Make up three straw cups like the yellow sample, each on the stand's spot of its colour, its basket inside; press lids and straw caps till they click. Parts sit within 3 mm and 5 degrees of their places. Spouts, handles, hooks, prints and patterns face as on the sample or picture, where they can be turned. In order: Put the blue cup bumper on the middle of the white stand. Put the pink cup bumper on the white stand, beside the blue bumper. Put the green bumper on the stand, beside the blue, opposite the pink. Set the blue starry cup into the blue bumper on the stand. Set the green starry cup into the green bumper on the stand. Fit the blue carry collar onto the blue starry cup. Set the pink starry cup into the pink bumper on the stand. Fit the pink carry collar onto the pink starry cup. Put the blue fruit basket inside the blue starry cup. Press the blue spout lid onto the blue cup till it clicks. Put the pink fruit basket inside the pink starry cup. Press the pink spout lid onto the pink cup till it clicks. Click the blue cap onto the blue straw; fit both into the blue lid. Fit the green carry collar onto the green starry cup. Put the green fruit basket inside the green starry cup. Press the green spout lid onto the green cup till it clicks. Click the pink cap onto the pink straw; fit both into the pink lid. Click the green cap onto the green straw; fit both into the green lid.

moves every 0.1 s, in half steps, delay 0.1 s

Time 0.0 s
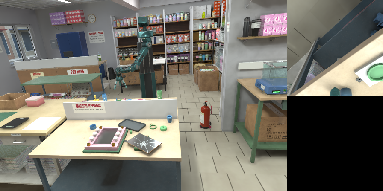C520 R407673818500600500516500401148t500416653i573542653m427542653e461615842

hold
R496492500499498503500t500506500i495497500m505497500
R487478499500496504500t500512500i490494500m510494500
R475458497499492509500t500511500i490494500m510494500
R464436495499488515500t500509500i491495500m509495500
R458420490499484520500t500506500i491495500m509495500
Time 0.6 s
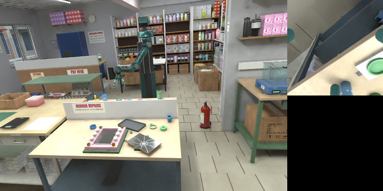C520 R403667818495600499520500402128t500428653i562536653m438536653e461614842

R454412487497482520500t500505500i491495500m509495500
R454412486496482519500t500505500i491495500m509495500
R458418486496484519500t500507500i491495500m509495500
R465432486496488517500t500508500i491495500m509495500
R476452488496490512500t500508500i490494500m510494500
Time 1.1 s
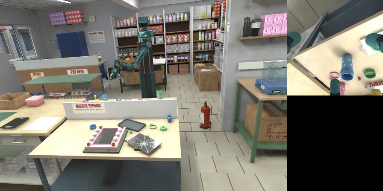C520 R391645814478597494534502406101t500437653i549529653m451529653e458611840

R484472493498494507500t500508500i490494500m510494500
Rt500508500i496498500m504498500
Rt500508500i496498500m504498500
Rt500509500
Rt500501499i495497499m505497499
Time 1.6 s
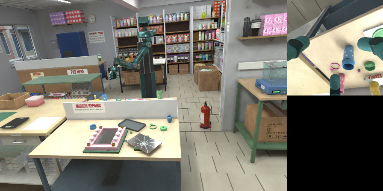C520 R388640813475596493537503407078t500450653i540523653m460523653e457610839

Rt500505499i491495498m509495498
Rt500501500i499499500m501499500
Rt500507499i496498499m504498499 B501500504
Rt500502500i504503501m496503501 B502500511
B503500520
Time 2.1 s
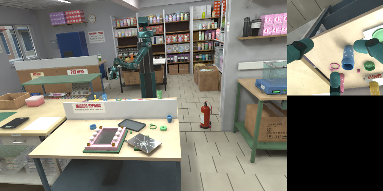C520 R388640812475596492538503407064t500457652i534520652m466520652e457610839

B504500528
R503500497 B505500535
B506500541
B508500548
R502498499 B509500555
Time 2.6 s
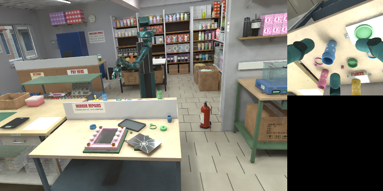C520 R400640796476596489548503413070t500456652i538522653m462522653e464610832

B510501561
B510501566
R502500499 B511501570
B512501574
B513501578
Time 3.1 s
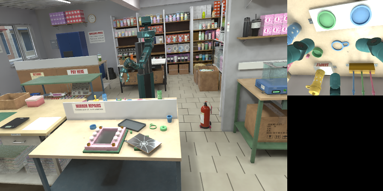C520 R428640770479596484567503426070t500456652i538522653m462522653e481610820

R502500499 B513501582
B513501584
B513501586
B513501586
B514501587
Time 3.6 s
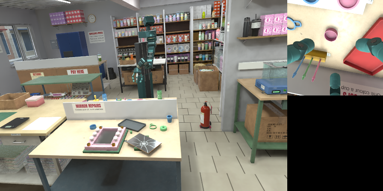C520 R472640746485596479586503450070t500456652i538522653m462522653e507609810

B514501587
B514501586
B513501584
B513501582
B512501579
